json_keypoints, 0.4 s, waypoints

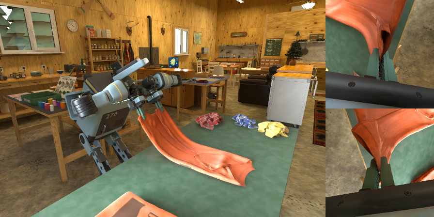R 462 -80 993, 51 1 -86, 86 1 51, 6. L 461 92 993, 51 1 -86, -86 0 -51, 5. Base. Camera 1221 -850 1374, -60 75 -29, 79 62 -2
{"right": {"points": [400.9, -81.4, 1095.7, 451.1, -80.6, 986.0, 473.4, -80.2, 999.2]}, "left": {"points": [400.2, 90.8, 1096.7, 450.3, 91.9, 987.0, 472.0, 92.0, 999.8]}, "base": [0.0, 0.0, 0.000]}

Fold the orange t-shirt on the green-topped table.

{"right": {"points": [413.4, -80.4, 1137.0, 454.2, -80.2, 1023.7, 472.4, -79.9, 1032.0]}, "left": {"points": [412.8, 91.1, 1137.7, 453.1, 91.7, 1024.2, 471.3, 91.9, 1032.4]}, "base": [0.1, -0.2, 0.000]}
